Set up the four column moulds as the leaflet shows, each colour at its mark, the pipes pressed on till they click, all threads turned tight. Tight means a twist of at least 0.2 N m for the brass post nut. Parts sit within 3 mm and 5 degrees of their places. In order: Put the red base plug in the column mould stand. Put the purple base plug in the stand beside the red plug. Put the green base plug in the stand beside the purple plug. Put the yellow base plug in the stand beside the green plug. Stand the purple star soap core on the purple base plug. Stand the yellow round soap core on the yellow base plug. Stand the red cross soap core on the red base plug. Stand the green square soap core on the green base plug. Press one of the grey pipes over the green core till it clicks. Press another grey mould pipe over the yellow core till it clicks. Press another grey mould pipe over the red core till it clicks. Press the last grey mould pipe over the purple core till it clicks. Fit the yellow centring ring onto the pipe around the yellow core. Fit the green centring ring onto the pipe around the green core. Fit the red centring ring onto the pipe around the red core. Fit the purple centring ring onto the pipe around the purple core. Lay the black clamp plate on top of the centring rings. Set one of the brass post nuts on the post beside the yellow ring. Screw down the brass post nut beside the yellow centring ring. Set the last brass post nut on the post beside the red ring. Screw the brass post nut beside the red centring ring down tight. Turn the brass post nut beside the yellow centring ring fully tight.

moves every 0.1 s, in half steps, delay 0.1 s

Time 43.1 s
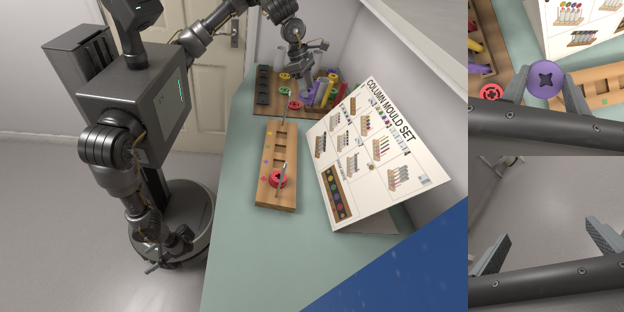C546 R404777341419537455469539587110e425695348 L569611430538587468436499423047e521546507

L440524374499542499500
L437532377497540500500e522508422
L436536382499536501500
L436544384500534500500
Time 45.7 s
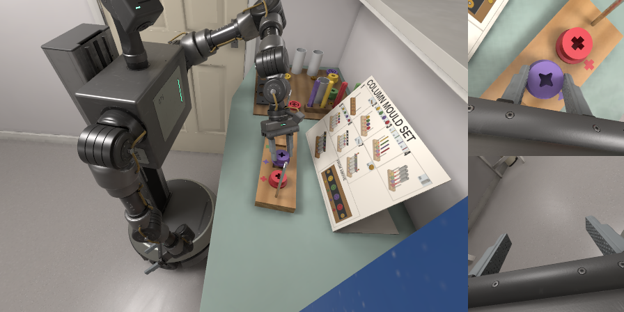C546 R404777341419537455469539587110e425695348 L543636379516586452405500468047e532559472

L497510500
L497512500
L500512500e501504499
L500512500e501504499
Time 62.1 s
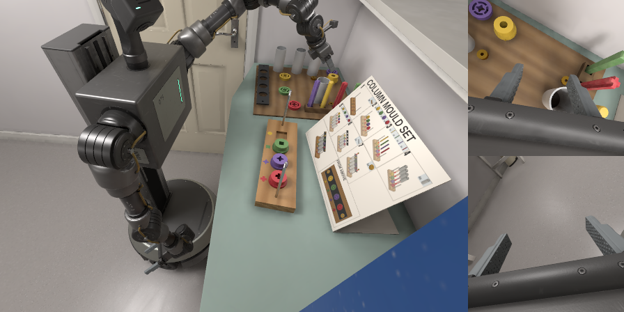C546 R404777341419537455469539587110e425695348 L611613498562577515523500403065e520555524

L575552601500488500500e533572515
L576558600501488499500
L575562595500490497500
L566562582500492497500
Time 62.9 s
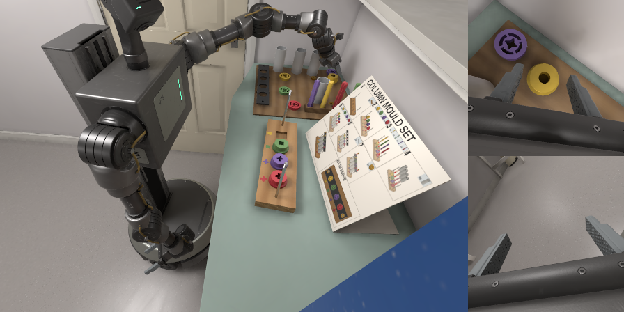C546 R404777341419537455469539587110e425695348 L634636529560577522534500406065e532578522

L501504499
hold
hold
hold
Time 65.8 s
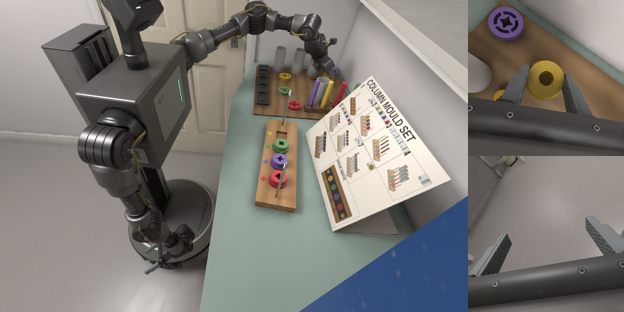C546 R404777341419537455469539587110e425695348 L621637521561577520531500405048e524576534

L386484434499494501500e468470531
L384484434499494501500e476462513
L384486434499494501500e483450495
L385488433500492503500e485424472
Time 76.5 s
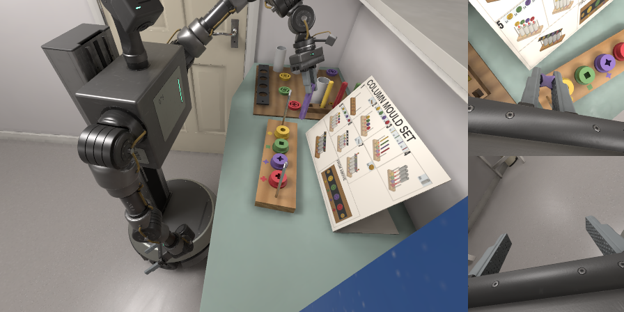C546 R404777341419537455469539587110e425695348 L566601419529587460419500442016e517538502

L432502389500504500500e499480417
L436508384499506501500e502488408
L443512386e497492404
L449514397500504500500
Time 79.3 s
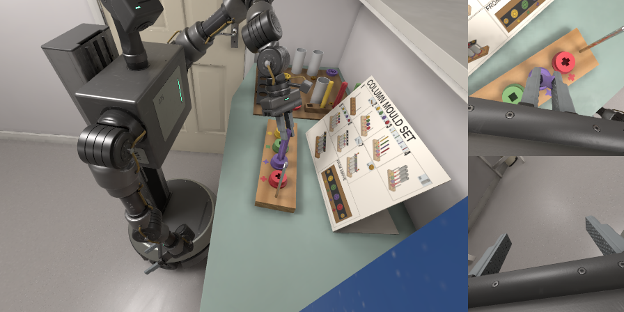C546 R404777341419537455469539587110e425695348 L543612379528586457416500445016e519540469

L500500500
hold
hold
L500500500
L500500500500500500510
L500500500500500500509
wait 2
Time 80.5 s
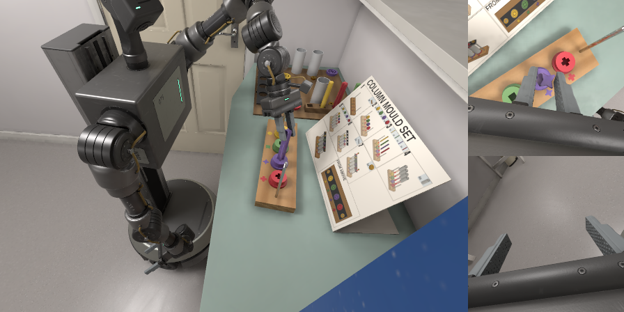C546 R404777341419537455469539587110e425695348 L543612379527586458416500445025e519540469

L499474501
L499458501
L503450506
L519456524
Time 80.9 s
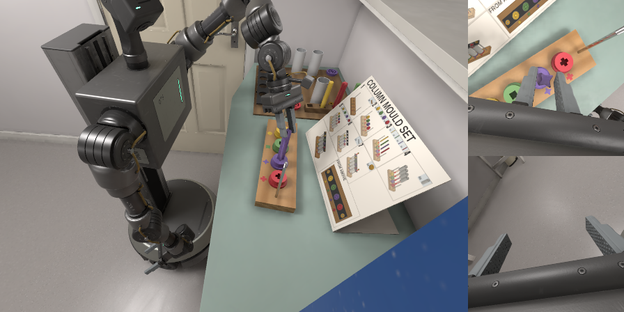C546 R404777341419537455469539587110e425695348 L543606379527587458417499444025e516536470

L537468546499498499500
L557478573496498496500
L572482596494498495503
L581486607491496495500e510514603
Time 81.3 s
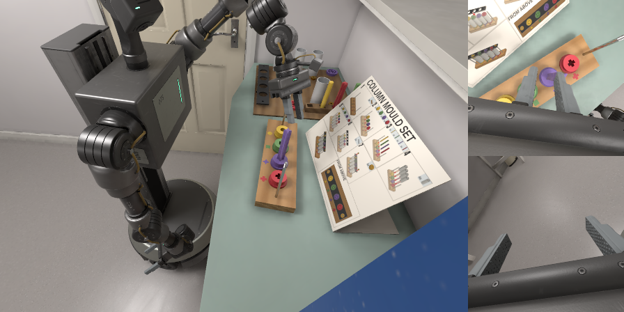C546 R404777341419537455469539587110e425695348 L552600390529585457417500444025e518536484

L582492608491496495506e507518603
L584498609491496495500
L582504608493496493500
L584512609491496492500
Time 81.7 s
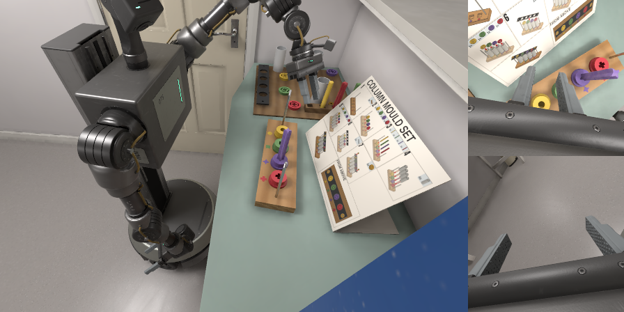C546 R404777341419537455469539587110e425695348 L569598412534581453419500442031e519542504

L579518608491496492503
L577522611490496493500e497544585
L574522611490496493500
L574520611493496493500
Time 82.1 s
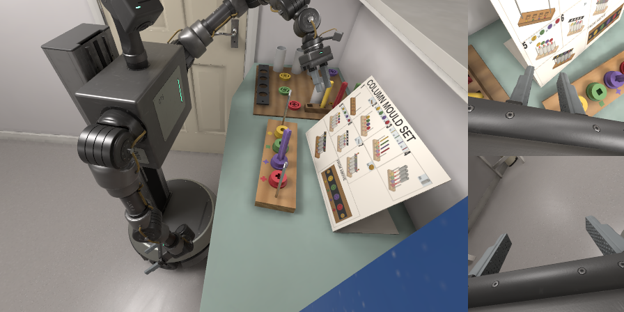C546 R404777341419537455469539587110e425694348 L585602435539576448420500440034e519551522

L571522611494496495500
L565522603494496495500
L558526590494496495500
L540524563
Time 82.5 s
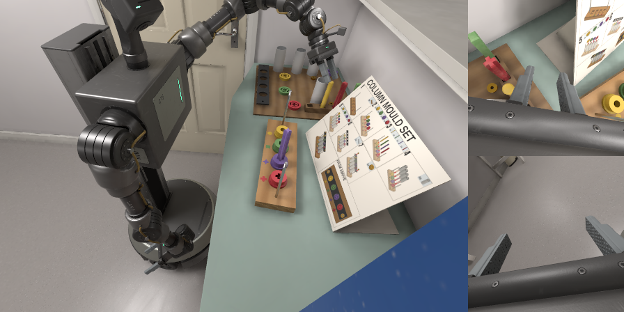C546 R404777341419537455469539587110e425694348 L599607456543572446422500438034e518560533

L524520536
L509512514
L503504503
hold
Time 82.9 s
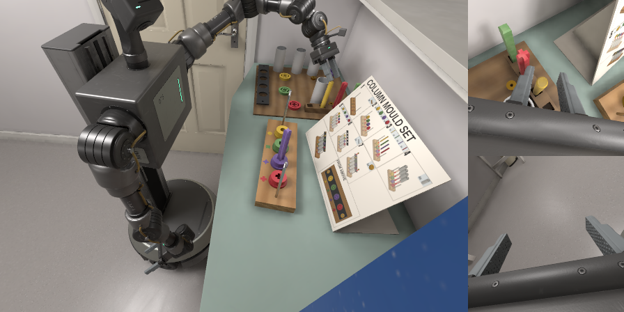C546 R404777341419537455469539587110e425694348 L604610463544571445422500437034e518562534

hold
L501508499
L503518497499500499500
L504534498
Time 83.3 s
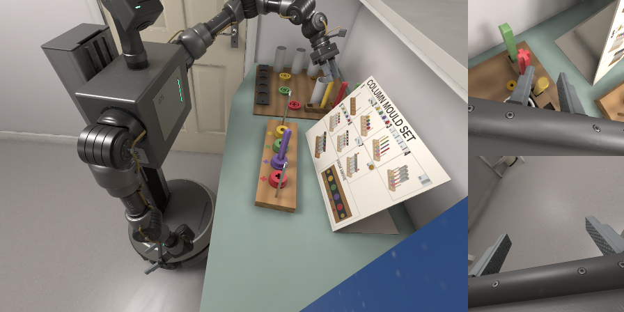C546 R404777341419537455469539587110e425694348 L604612463544571445422500437034e519563534

L503542500
L500536500
L499522499e501506501
L500510500e499498499
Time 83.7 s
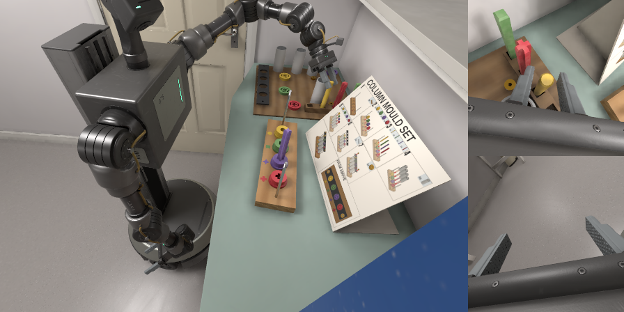C546 R404777341419537455469539587110e425694348 L605619463545571445422500437034e520567535

hold
L500502500
hold
L500500500500500500481
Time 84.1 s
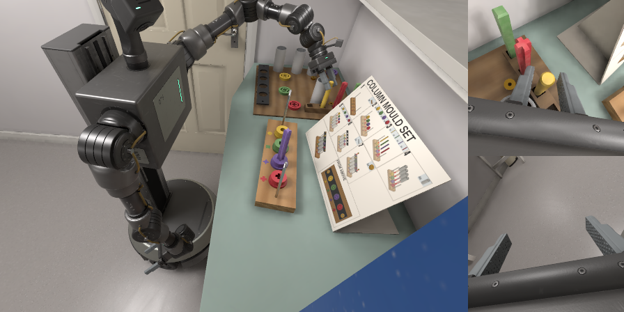C546 R404777341419537455469539587110e425695348 L605620463545571445422500437034e520567535

hold
hold
L499500499500500500496
hold
hold
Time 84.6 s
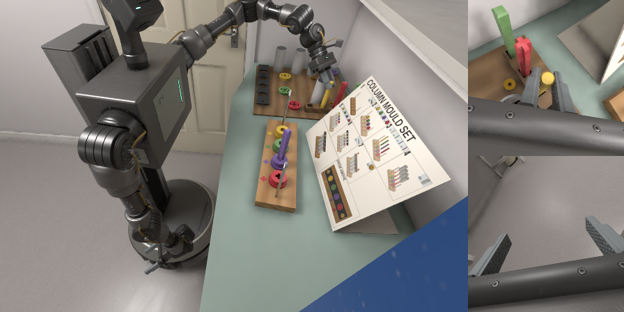C546 R404777341419537455469539587110e425695348 L605620463545570445422500437017e520567535

hold
L500486500
L500472500
L500456500
L496452496
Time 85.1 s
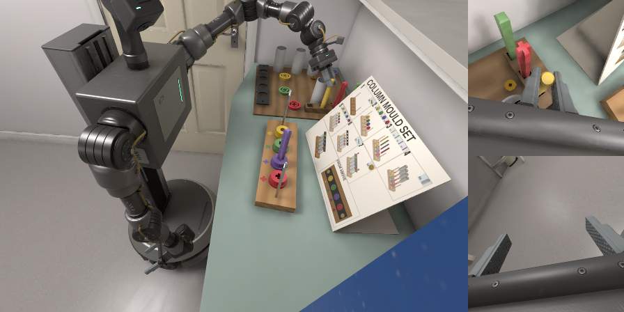C546 R404777341419537455469539587110e425695348 L605614463545570445422500437017e519564535

L481452479
L462458459500498500500
L442464434500494500500
L424466417500492500500
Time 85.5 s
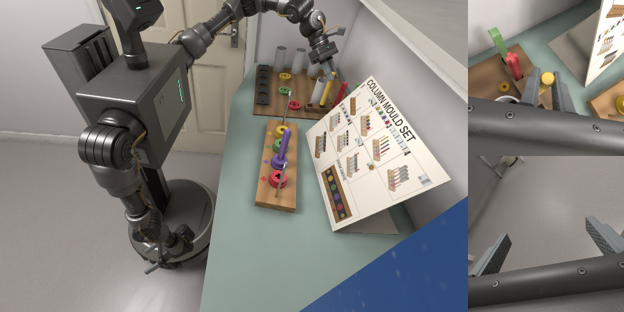C546 R404777341419537455469539587110e425695348 L598606455546570446424500436017e517559533

L413470412500492500500e490458479
L407474415500492500500
L402480421499492501500
L400488422499492501500
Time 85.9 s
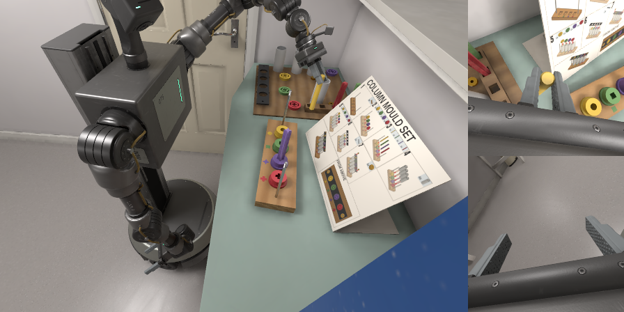C546 R404777341419537455469538587110e425695348 L579601438549570449428500431017e515551528

L399496421500490500500
L404502421501490501500e495444429
L412508425e495448424
L425516434500496500500e497458428
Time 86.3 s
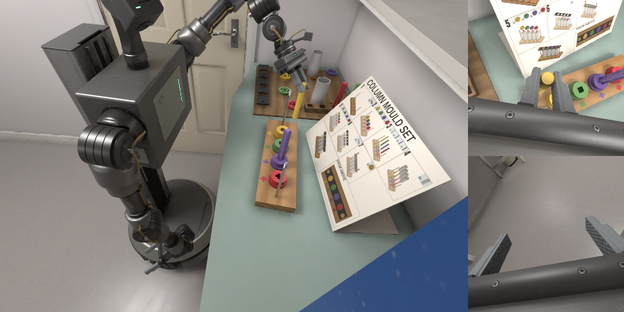C546 R404777341419537455469539587110e425695348 L559601422552571452432500427017e514541515

L449520458500496500500
L472520477
L490512490499500501500
hold
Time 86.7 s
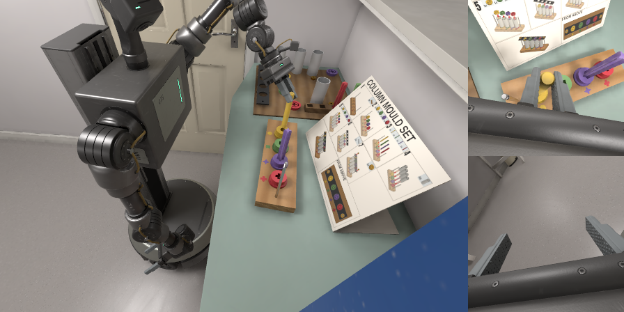C546 R404777341419537455469539587110e425695348 L552605416553570453434500425017e515537507

hold
hold
hold
L500502500
L500504500
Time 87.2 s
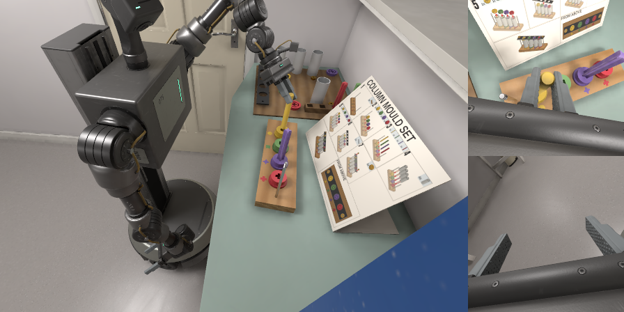C546 R404777341419537455469539587110e425695348 L552605416553570452433500425017e515538508

L500508500
L500510497
L500510497
L500510500
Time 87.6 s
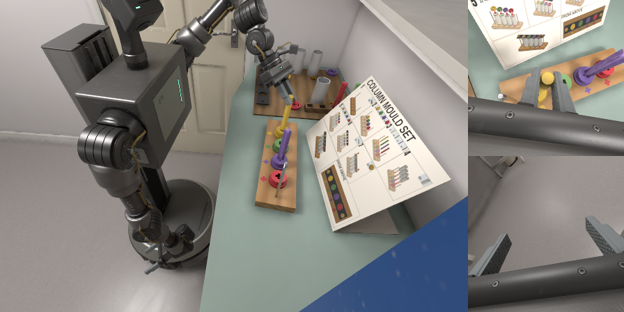C546 R404777341419537455469539587110e425695348 L552607415553570453433500425017e516538507

L500510500
L500512500
L500512500
L500512500
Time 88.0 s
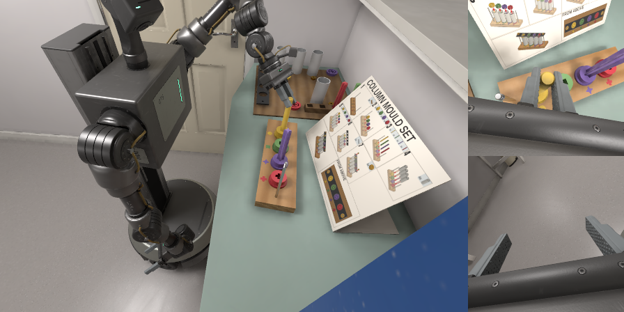C546 R404777341419537455469539587110e425695348 L552609415553570453433500425017e517540506

L500510500
L499510501
L499510501
L500508500
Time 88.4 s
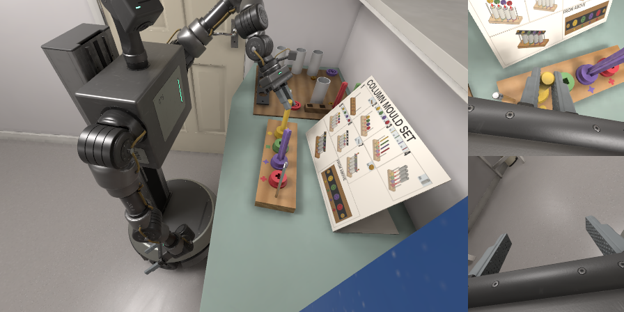C546 R404777341419537455469539587110e425695348 L552611416553570452433500425017e518541506

hold
L500504500
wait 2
L501502501
L501500501500500500510
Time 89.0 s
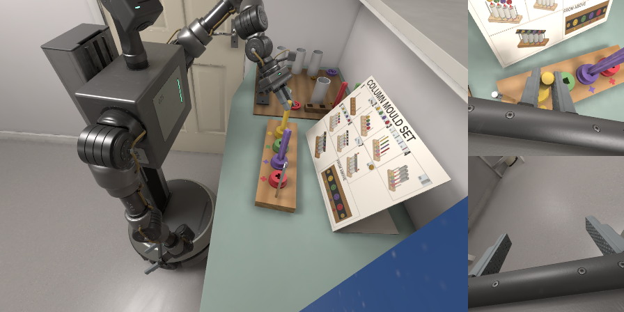C546 R404777341419537455469539587110e425695348 L552611416553570452433500425017e518541506

L500500500501500499509
hold
hold
hold
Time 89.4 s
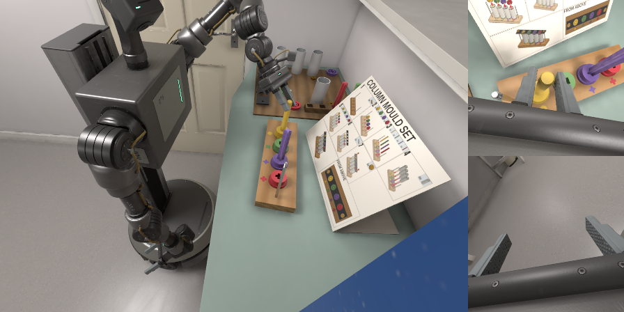C546 R404777341419537455469539587110e425695348 L552612416553570453433501425026e518541506

hold
hold
L500500500
hold
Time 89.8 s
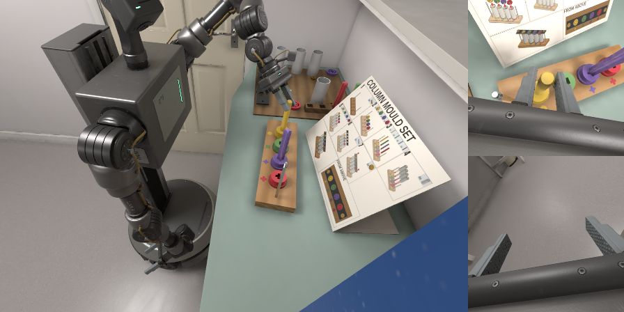C546 R404777341419537455469539587110e425695348 L552612416553570453433501425026e518541506

hold
hold
hold
L500484500499500501500
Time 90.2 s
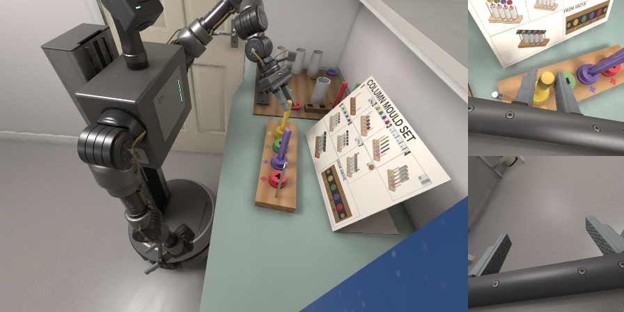C546 R404777341419537455469539587110e425695348 L552612416553570453433501425026e518541506

L500468500
L501452501
L507448504500498500500e475476509
L529458519500494500500e481486518
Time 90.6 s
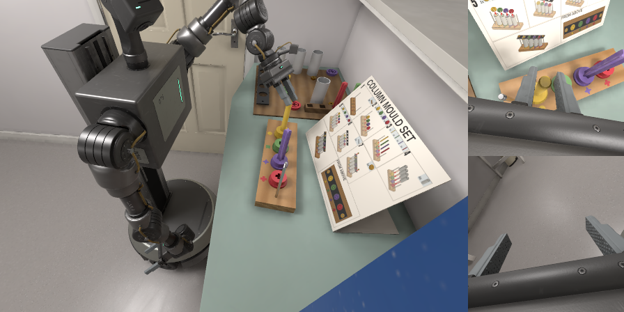C546 R404777341419537455469539587110e425695348 L552603416553570452434500425026e515537508

L556472539500488500503
L587484560500482500500
L608492575500474500507
L618496582501468501500
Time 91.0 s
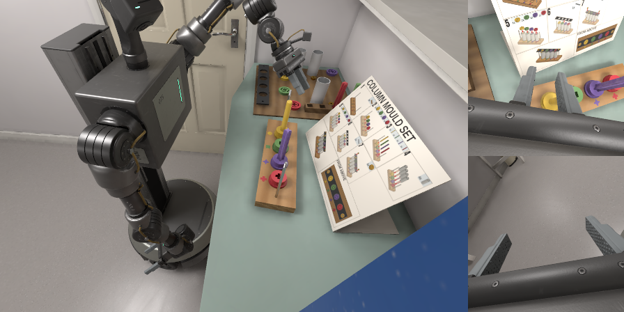C546 R404777341419537455469539587110e425695348 L568599427558570459443499418033e514540514

L620500583501464501503e510516507
L620508586500462500500e514516500
L618516587500462500500e521522492
L617524586501464499500e528528488
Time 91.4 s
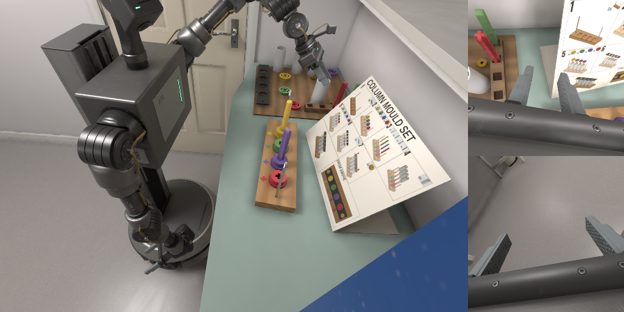C546 R404777341419537455469539587110e425695348 L593600444566571475466499406036e518544514

L614528583501466499500e529532484
L605532578501470499500e531534482
L590534568501476499500e529534484
L564532549500484497500e522528488
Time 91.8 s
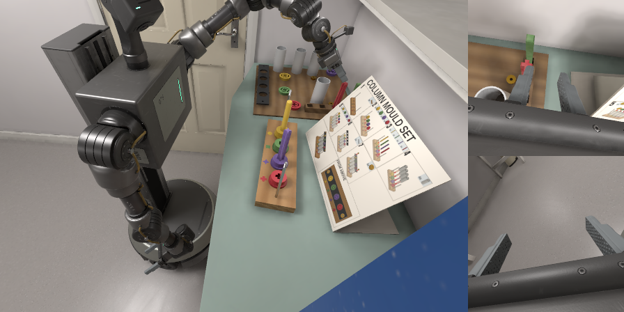C546 R404777341419537455469539587110e425695348 L614607460569572490486500401036e524551511

L536526526500492497500
L514514508
L504504501
L500500500
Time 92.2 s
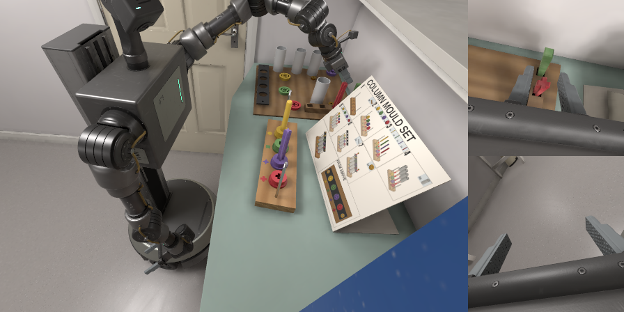C546 R404777341419537455469539587110e425695348 L619610463570571492489500401036e526554510

hold
hold
L500508500
L500520497
L501536499
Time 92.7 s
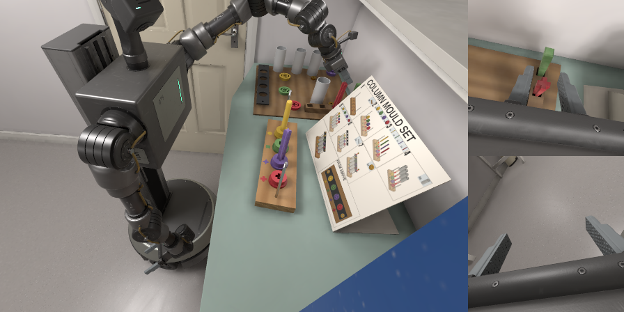C546 R404777341419537455469539587110e425695348 L619613463570571492489500401036e526555511

L501542499
L500536500
L500522500
hold
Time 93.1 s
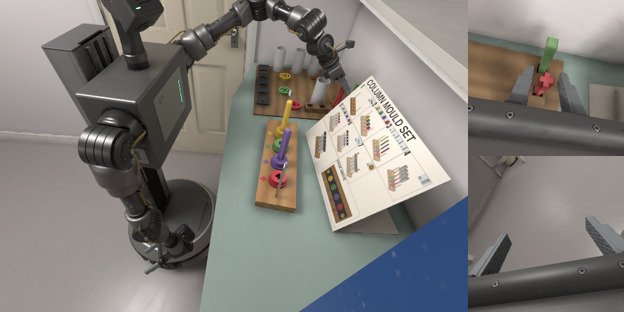C546 R404777341419537455469539587110e425695348 L619619463570571492489500401036e528558511

L499506499
hold
L500502500500500500481
hold
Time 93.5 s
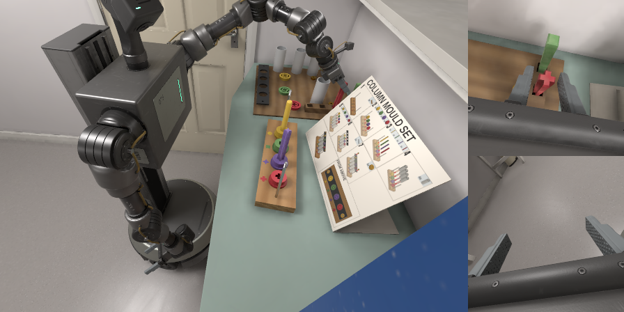C546 R404777341419537455469539587110e425695348 L619620463570571492489500401036e528558511

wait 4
L500498500500500500496
hold
hold
hold
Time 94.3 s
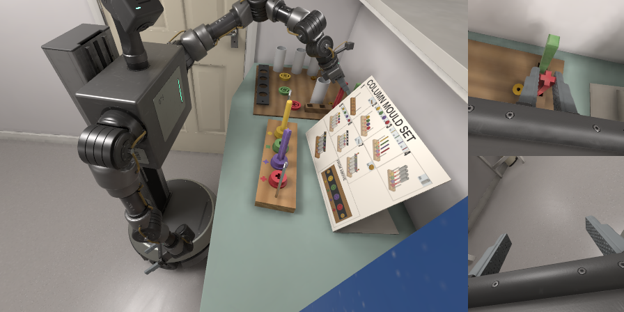C546 R404777341419537455469539587110e425695348 L619620463570571492489500401020e528558511

L500486500
L500472500
L497458500
L493452496
L477454481500506500500
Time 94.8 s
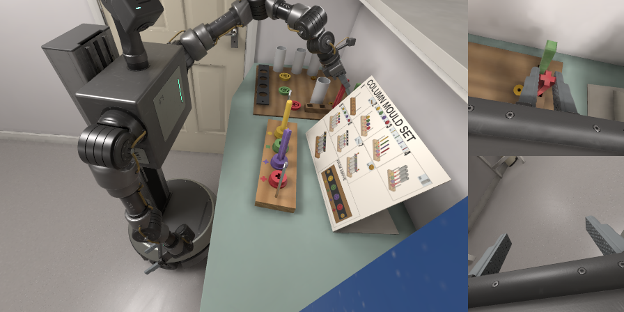C546 R404777341419537455469539587110e425695348 L619614463570571492489500401020e526555511

L455462460500514500500
L432462438500524500500e474466513
L413462423500534500500e471464516
L401460412500542500500
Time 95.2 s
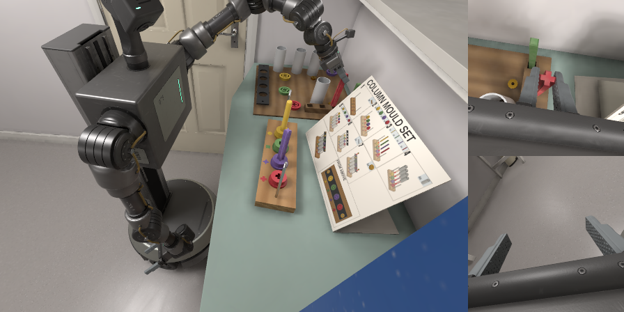C546 R404777341419537455469539587110e425695348 L609606454569570484477500403020e521549513

L398464407500548503500
L401468401500552503500
L405472394499556501500
L415474384500560500500e498490484
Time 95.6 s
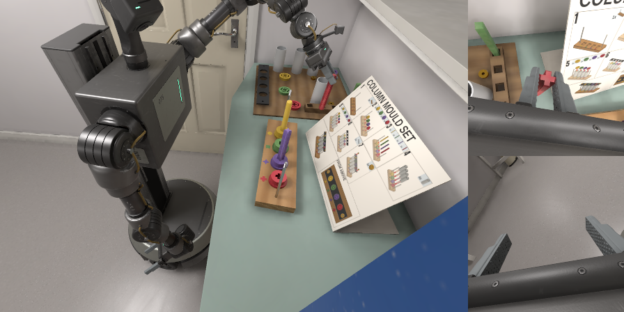C546 R404777341419537455469539587110e425695348 L588598435559571462446500416020e518545515

L427478376500560500500e508492466
L441484367499562501500e520500447
L452490361499562501500e531508433
L455496364499560501500e533512421
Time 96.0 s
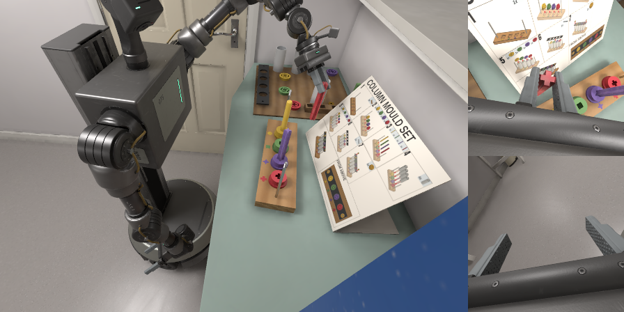C546 R404777341419537455469539587110e425695348 L574594410539571441416500445020e521544505

L448502366497560500500e530516413
L437508374497556500500
L423512383499554499500
L411518394500550500500
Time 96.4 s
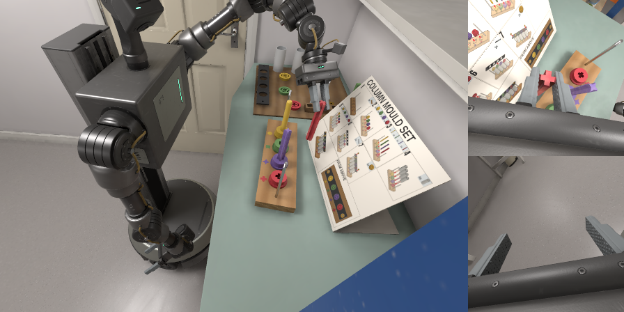C546 R404777341419537455469539587110e425695348 L563595383512571430401499483020e526547488

L404524404500544500500
L407528415499538501500
L422532431499528501500
L446530455499518501500
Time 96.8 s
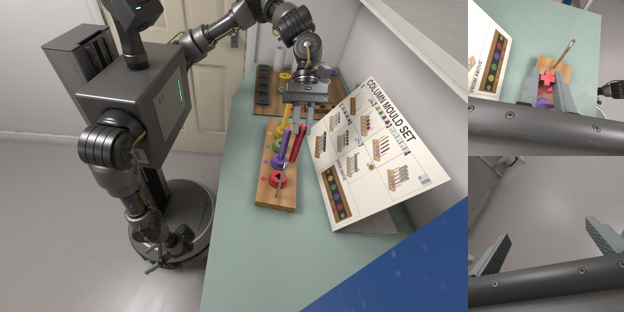C546 R404777341419537455469539587110e425695348 L544600364490571430401499513020e528551473

L471526475500512500500
L490514493
L499506499
hold
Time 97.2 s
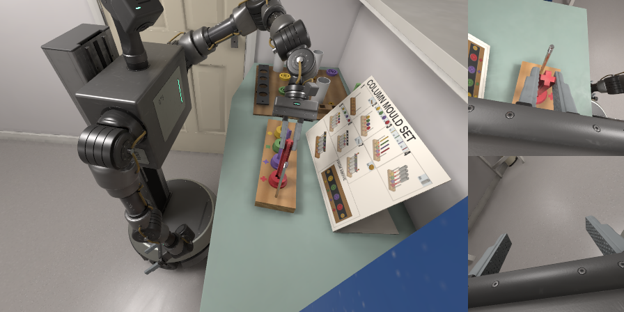C546 R404777341419537455469539587110e425695348 L538605359485571431402499520020e528552470

L500500500
hold
L499500501
L500504503499500499500
L500508503
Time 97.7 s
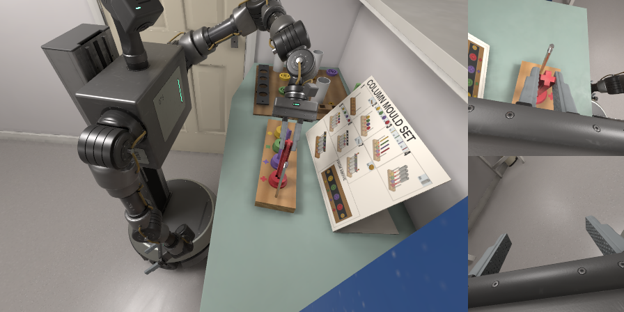C546 R404777341419537455469539587110e425695348 L538605359485571431402500520020e528553470

L499510501
L499510501
L499510501
L500512500
